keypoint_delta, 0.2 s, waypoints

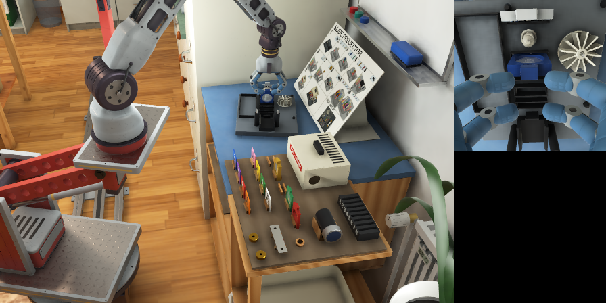R 140 833 1449, -1 100 1, 100 1 -8, 27, tips 18 -22 130, 18 22 130, -18 20 131, -18 -20 130. Base. Camera 924, -1 61 79, 100 1 0

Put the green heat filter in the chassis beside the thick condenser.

R501479466496500506503500496t500500500i500500500m500500500r500500499 B500500500
